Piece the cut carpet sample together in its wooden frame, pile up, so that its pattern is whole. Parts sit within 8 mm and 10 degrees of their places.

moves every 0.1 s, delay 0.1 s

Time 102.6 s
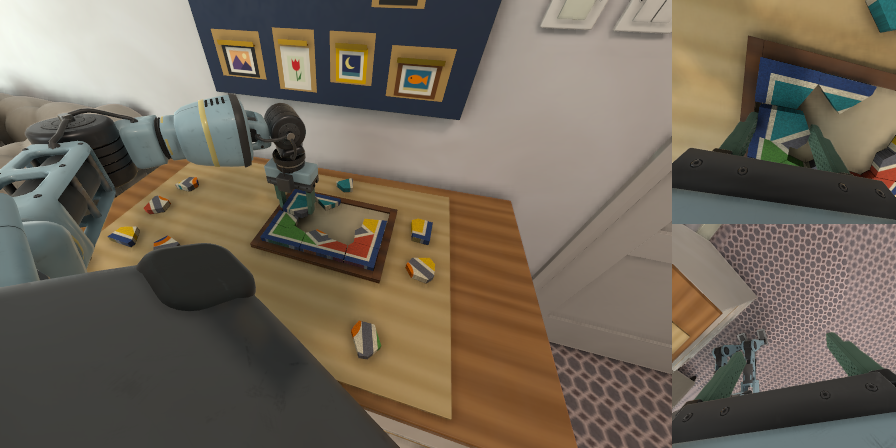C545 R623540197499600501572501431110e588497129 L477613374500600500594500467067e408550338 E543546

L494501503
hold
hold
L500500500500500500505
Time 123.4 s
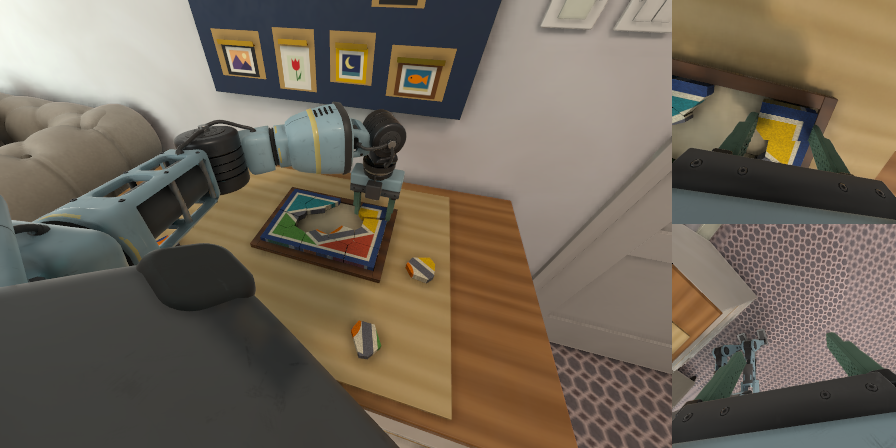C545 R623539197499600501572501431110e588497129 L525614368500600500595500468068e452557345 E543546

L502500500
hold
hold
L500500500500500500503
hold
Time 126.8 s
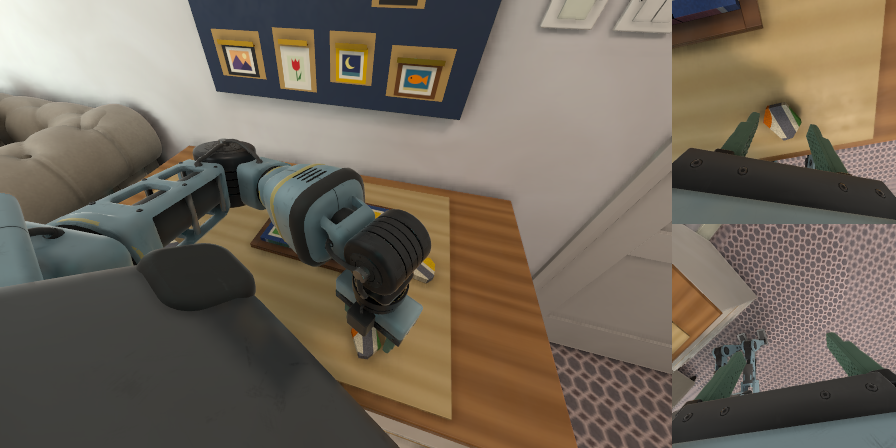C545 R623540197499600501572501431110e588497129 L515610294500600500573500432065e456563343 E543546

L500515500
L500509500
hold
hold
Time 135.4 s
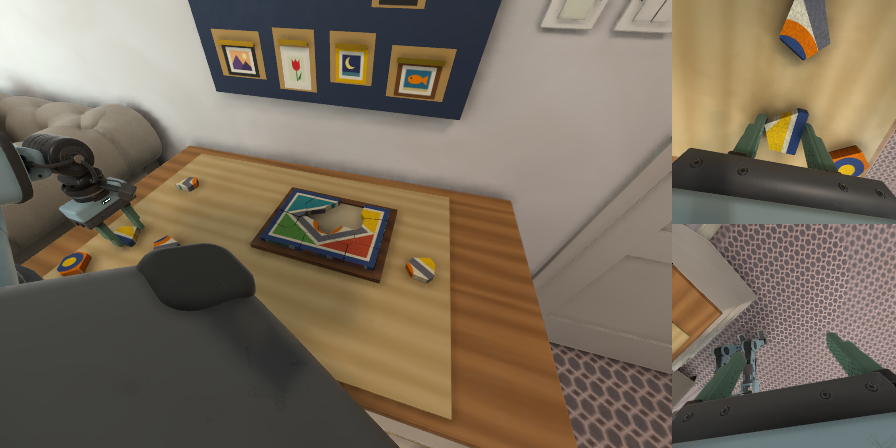C545 R623540197499600501572501431110e588497129 L377616355500600500466500406049e364534284 E543546

L500492500e499502496
L502485500500499500500
L508480501500494500496
L517481502500488500508
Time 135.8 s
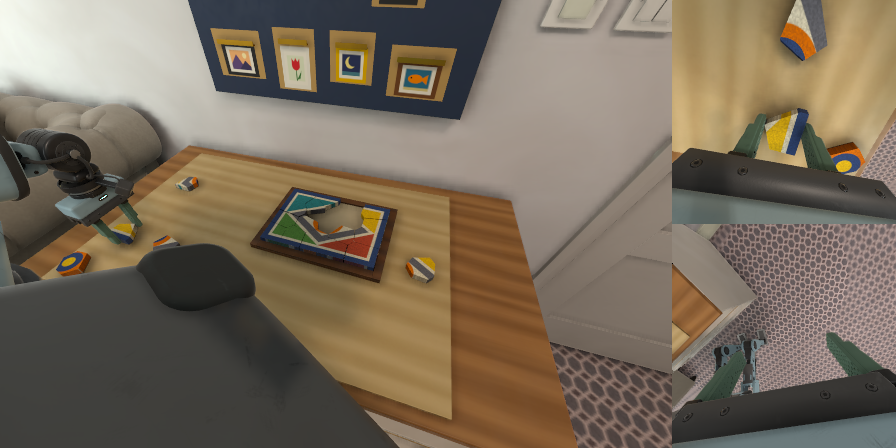C545 R623539197499600501572501431110e588497129 L377613355500600500467500406048e363534282 E543546

L531486505500479500500
L543492506500472500500e504500516
L550497508500467500500e506505523
L554499509500463499500
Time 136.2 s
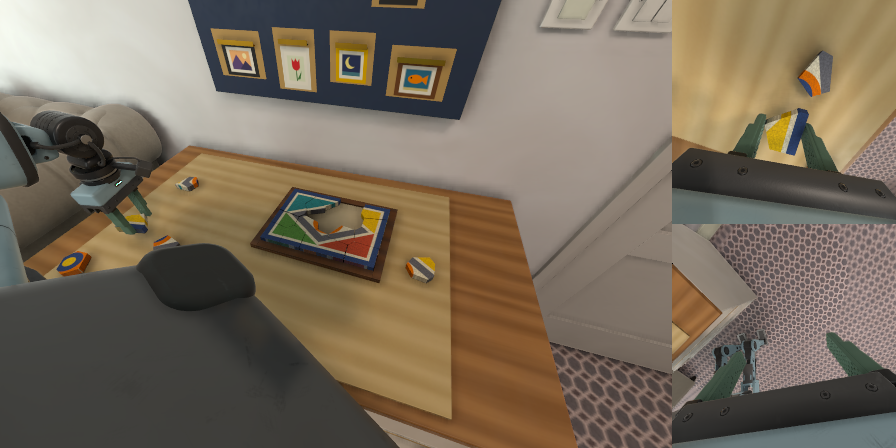C545 R623539197499600501572501431110e588497129 L389607356500600500495500400048e364533286 E543546

L556501509500461499500
L557500509500461499500
L557500509500460499500e516510535
L557500509500460499500e519511536
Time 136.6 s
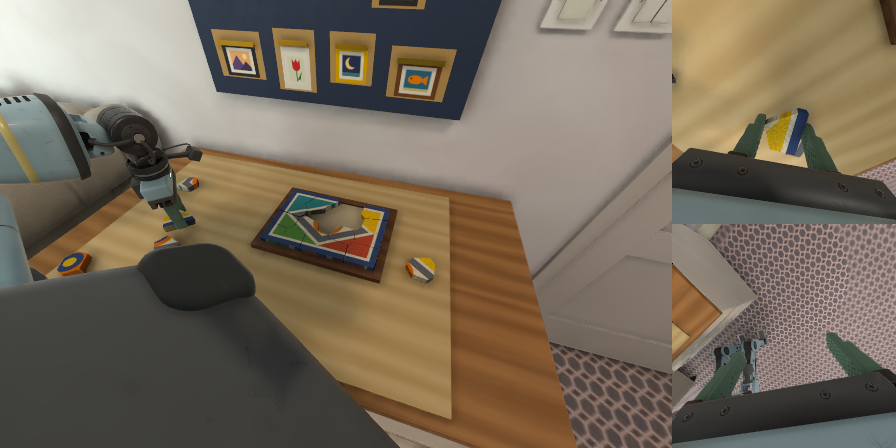C545 R623540197499600501572501431110e588497129 L413607360500600500549500413048e369535299 E543546

L558500509500460499500e524511539
L559500509499459500500e528513541
L560499510500458500500
L562500510500457499500
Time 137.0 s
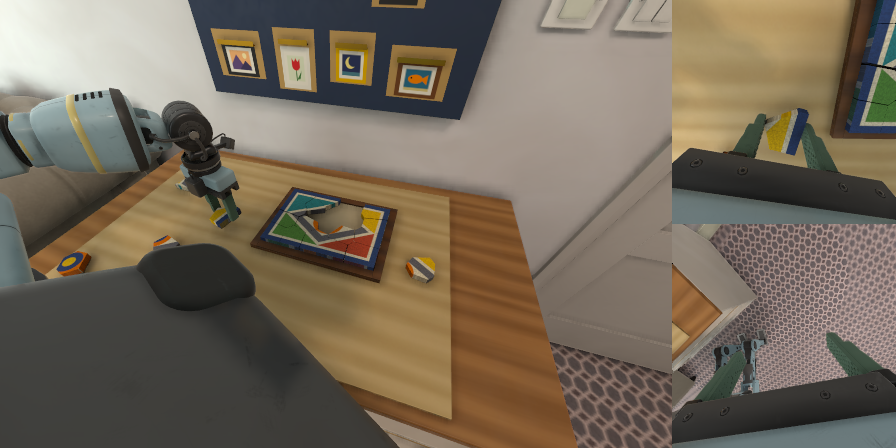C545 R623539197499600501572501431110e588497129 L438607364500600500589500455048e379540316 E543546

L563500510500456499500
L563500510500456500500
L564500510500455500500
L564500510500455499500e552509529
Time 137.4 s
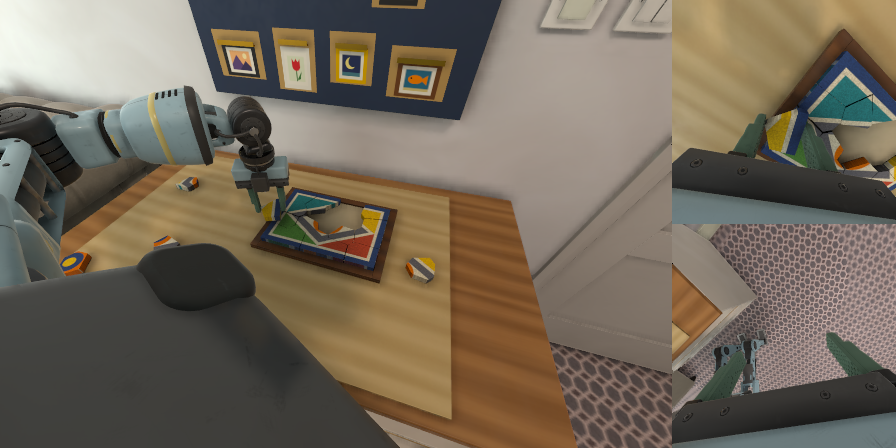C545 R623540197499600501572501431110e588497129 L465607368500600500599500517048e397546332 E543546

L563500510500456499500
L562500510500457499500
L559502509500459499500
L548504508500466500500
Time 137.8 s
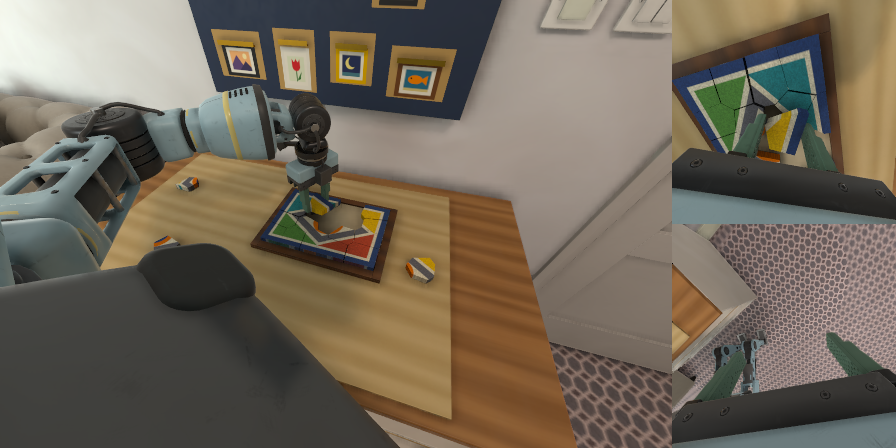C545 R623540197499600501572501431110e588497129 L496607372500600500562500578048e427551344 E543546

L535504506500475500500
L521504503500485500500
L510503502501492499500
hold
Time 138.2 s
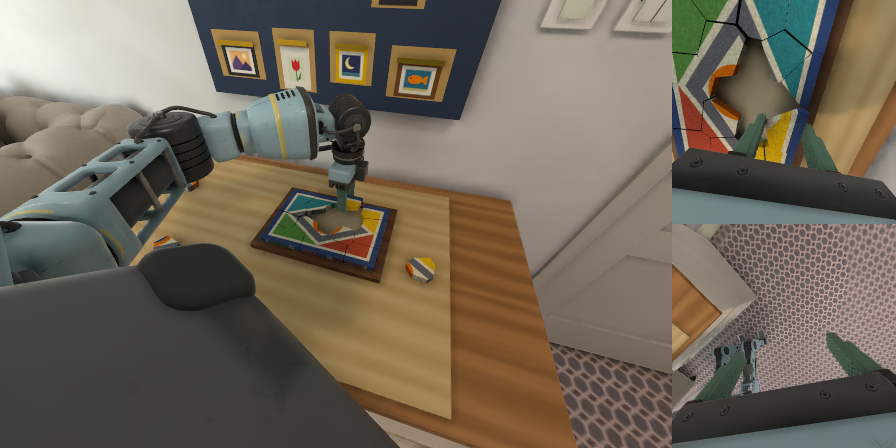C545 R623540197499600501572501431110e588497129 L509609374500600500536500593048e437552345 E543546

L501500500
hold
hold
L500503500
L500507500
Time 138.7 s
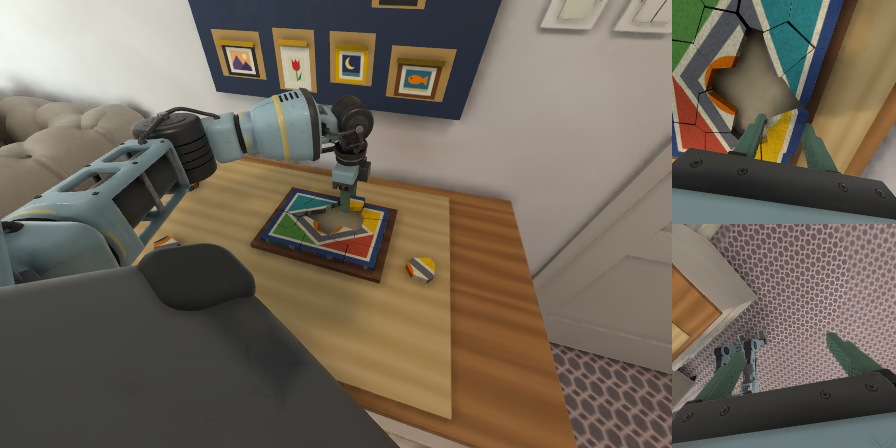C545 R623540197499600501572501431110e588497129 L510609374500600501533499594048e438553346 E543546

L500511500499500501500
L500511501
L500508501500500500500
L500504502
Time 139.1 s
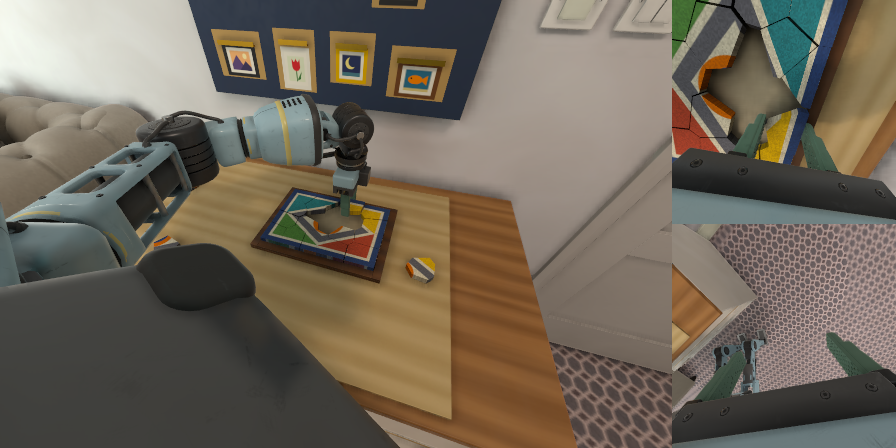C545 R623540197499600501572501431110e588497129 L510613374500600500533501594048e439554345 E543546

L500502501
hold
hold
hold
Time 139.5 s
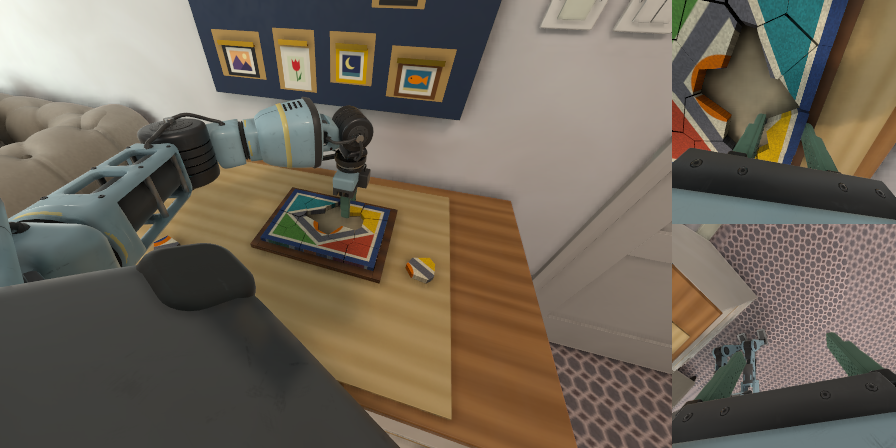C545 R623540197499600501572501431110e588497129 L510614375500600500533500594048e439555345 E543546

L500500500500500500510
L500500500500500500505
hold
hold
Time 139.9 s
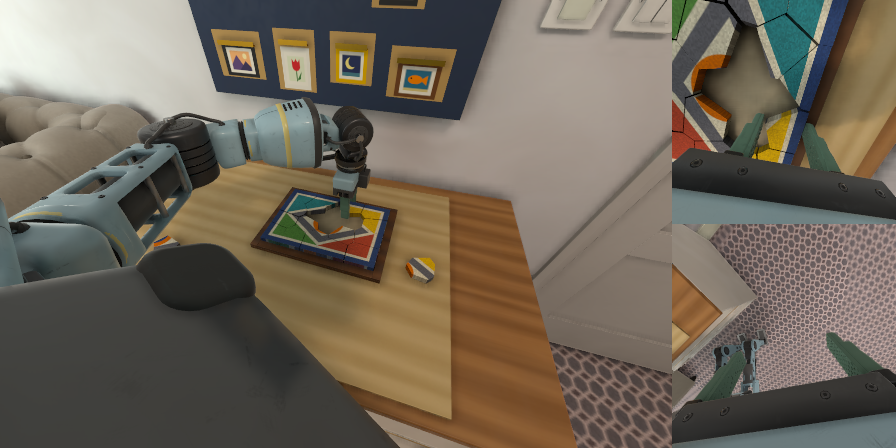C545 R623540197499600501572501431110e588497129 L510614375500600500533500594053e439555345 E543546

L500495500
L500487500
L496481501500501500516e495489501
L488481503500502500500
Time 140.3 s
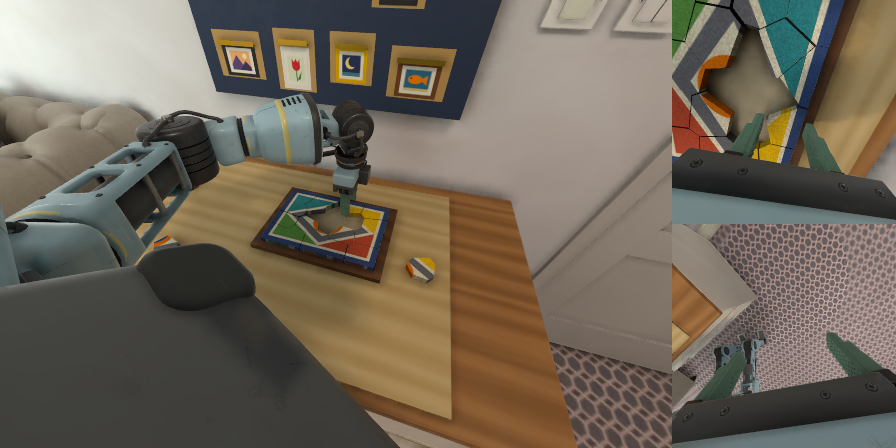C545 R623540197499600501572501431110e588497129 L509609375500600500533500594063e438552346 E543546

L476486506500504500500
L463493509500508500500
L450499512500510500500
L442501514500512500500
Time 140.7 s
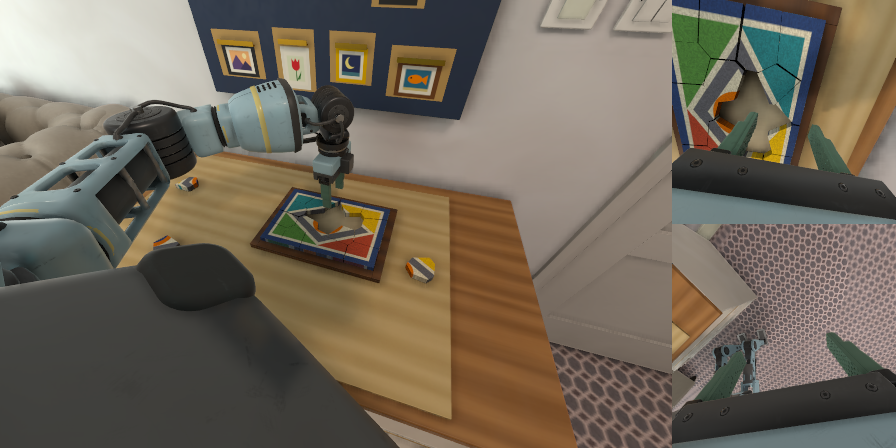C545 R623539197499600501572501431110e588497129 L497605378500600500541500591069e430550345 E543546

L437500516500513500500
L437500516500513500500
L436500516500513501500
L436500516500513501500
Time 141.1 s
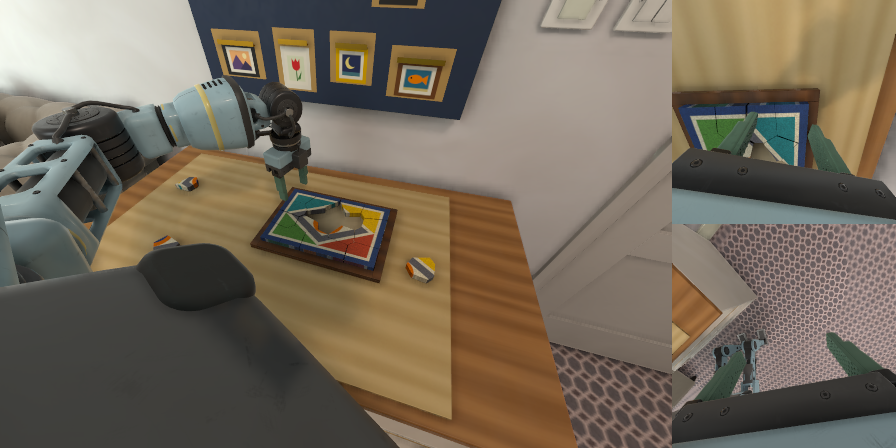C545 R623539197499600501572501431110e588497129 L471606385500600500557500582069e411548339 E543546

L437501515500513500500
L436501516500513500500
L436500516500513500500
L438500515500513501500
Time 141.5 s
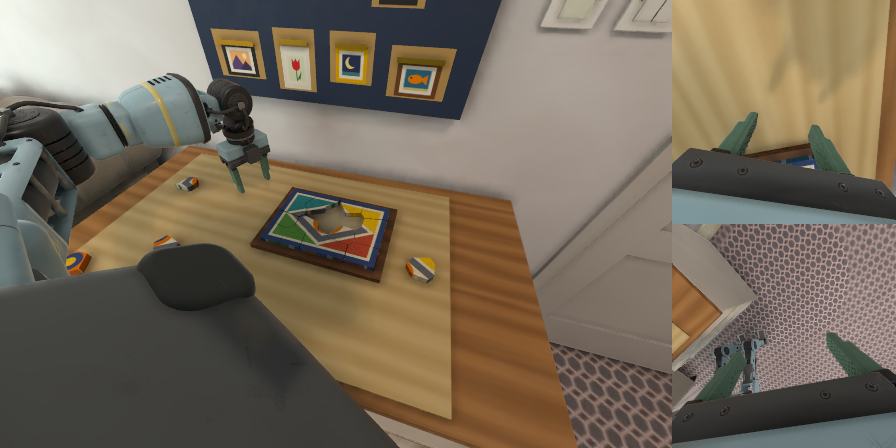C545 R623539197499600501572501431110e588497129 L444606392500600500572500569069e397546332 E543546

L436500516501513501500
L436500516501513500500
L437501516500513500500
L438503515500513501500
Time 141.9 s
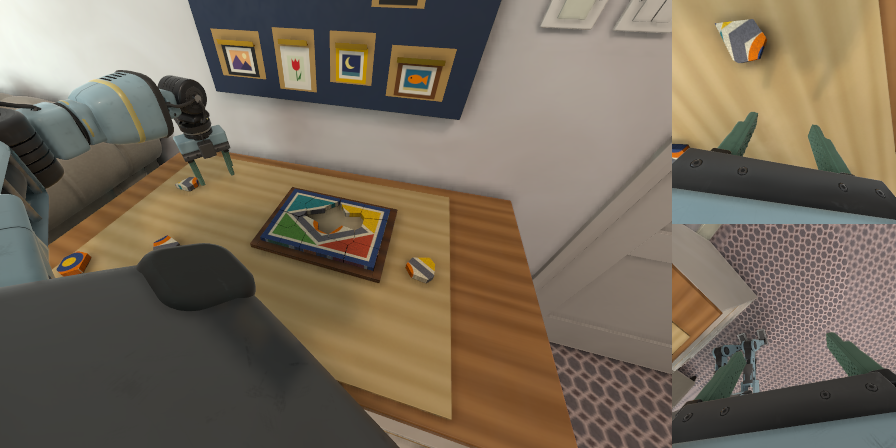C545 R623539197499600501572501431110e588497129 L416606399501600500584499555069e390544327 E543546

L445505514500512501500
L455507511500510501500
L470507508500507500500
L483506505501504500500
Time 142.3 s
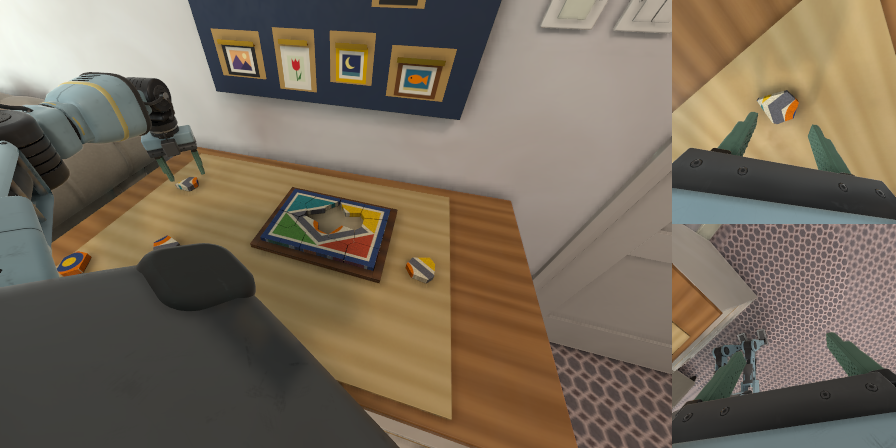C545 R623539197499600501572501431110e588497129 L394608404500600499591500541069e391544328 E543546

L492504503
L498502501500501501500
hold
hold
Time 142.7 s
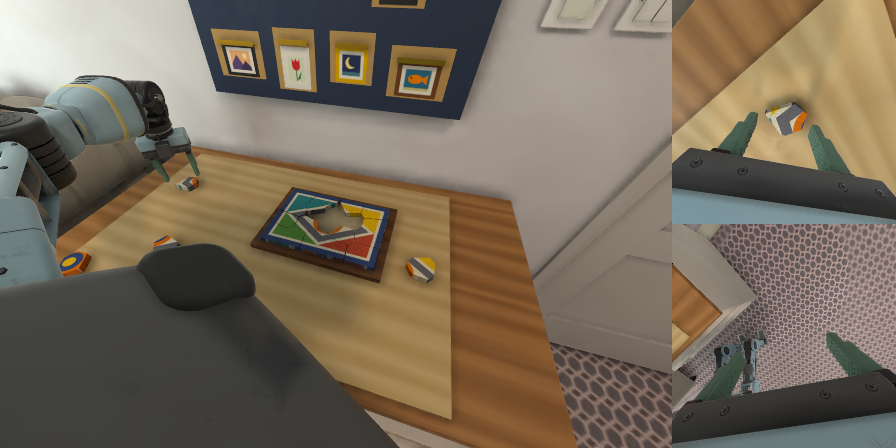C545 R623539197499600501572501431110e588497129 L391609405500600500593500538069e393545329 E543546

hold
L500507500
L500515501500500500497
L500517501
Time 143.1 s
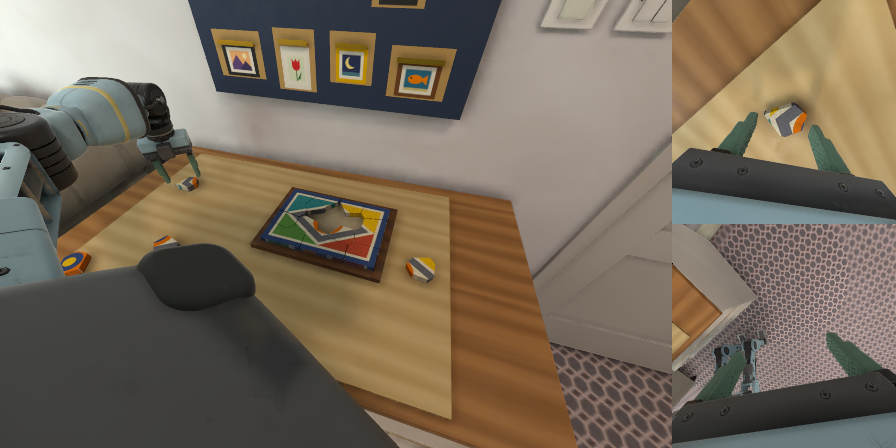C545 R623539197499600501572501431110e588497129 L391611406500600500592500538069e393546329 E543546

L500514500
L500509499
L500504500500500500497
hold
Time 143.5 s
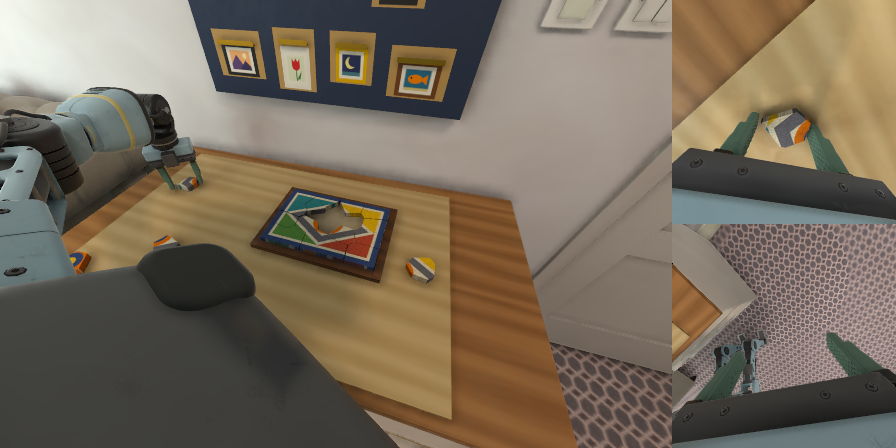C545 R623539197499600501572501431110e588497129 L391616406500600500592500538063e394547330 E543546

L501499500500500500497
L500499500
L500498500500500500497
L500493500
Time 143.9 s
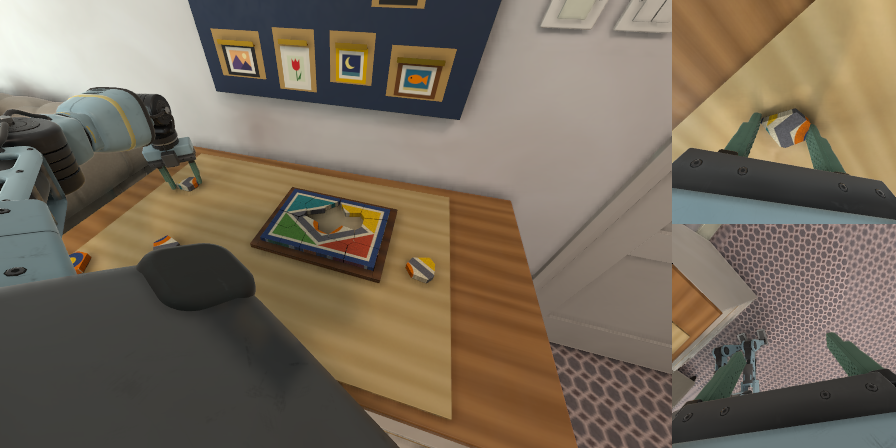C545 R623539197499600501572501431110e588497129 L391616406500600500592500538059e394547330 E543546

L501486499
L507481498500504500500
L516480495500509500500
L528485492500517500500
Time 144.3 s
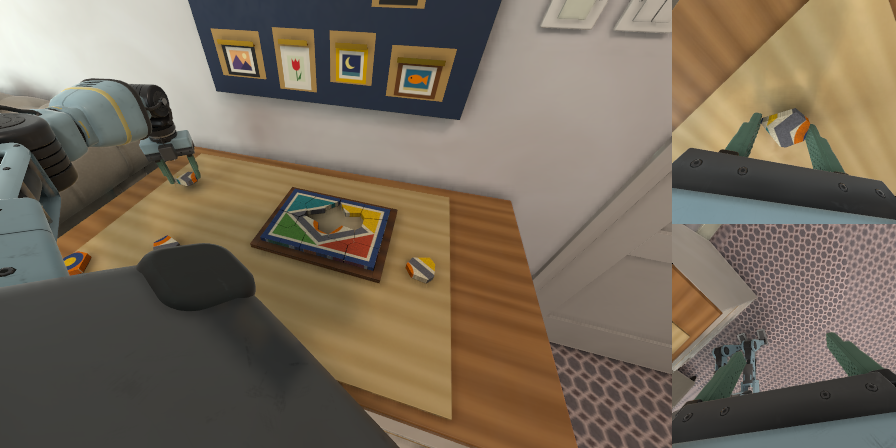C545 R623539197499600501572501431110e588497129 L394610405500600500594500534059e393546329 E543546

L540491488500523500500
L550496485500529500500
L556499483500533500500
L559500483500534500500
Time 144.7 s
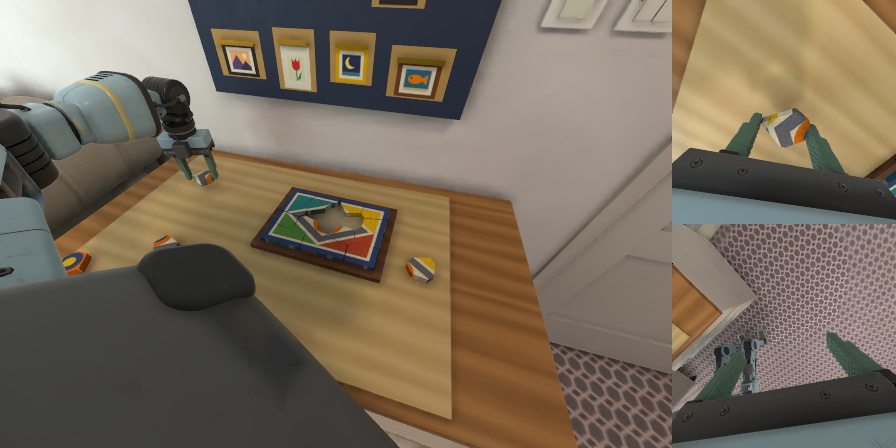C545 R623539197499600501572501431110e588497129 L412606399499600500600501498059e389543326 E543546

L560500483500534500500
L559500482500534500500
L559500482499535500500
L559500483500534499500
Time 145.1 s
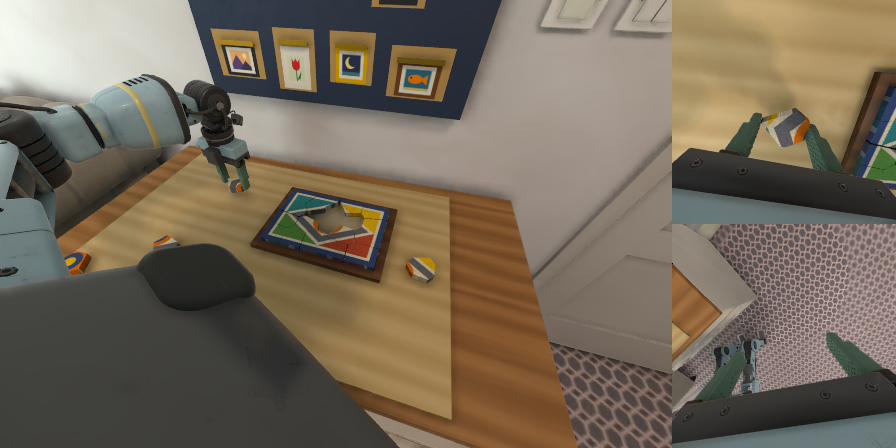C545 R623539197499600501572501431110e588497129 L437607391499600500586501449059e392545328 E543546

L560500483500534499500e521506515
L559500482500534500500
L559499483500534500500
L559501482500534500500
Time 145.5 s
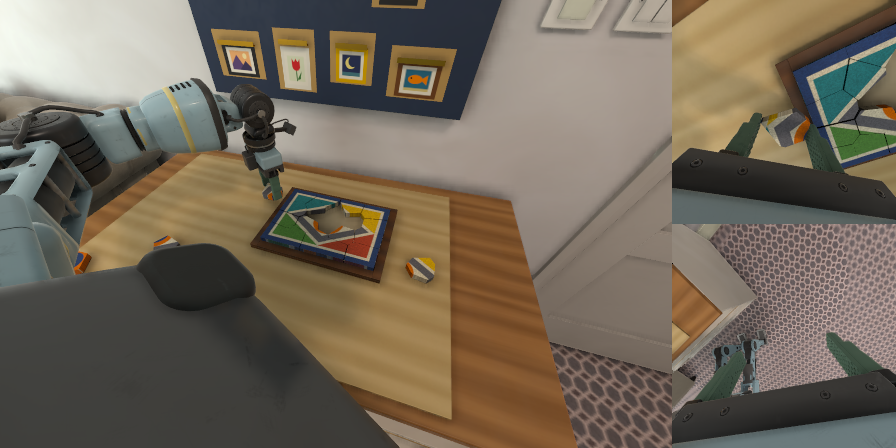C545 R623540197499600501572501431110e588497129 L463607384500600500549500413059e401548334 E543546

L560500482500534500500
L558501483500533500500
L556502484500532500500e541507514
L547504486500527500500e534503510
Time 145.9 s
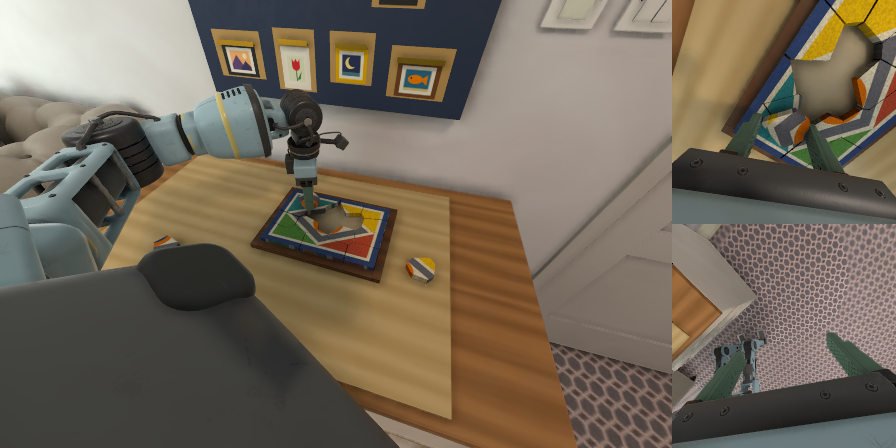C545 R623540197499600501572501431110e588497129 L488607376500600500501500400059e416552341 E543546

L535504489500521500500
L522504494500513500500
L512503497500507500500
hold
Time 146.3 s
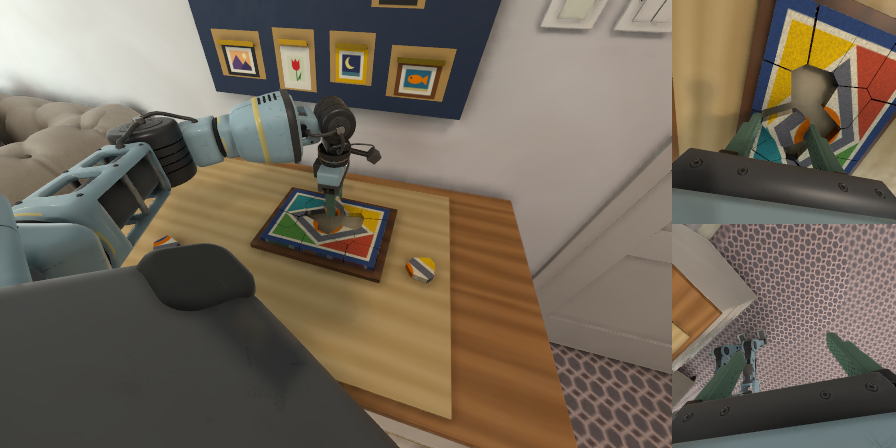C545 R623539197499600501572501431110e588497129 L501608372500600500474500404059e429554344 E543546

L501501499
hold
hold
L500503501
L499506501500501500500
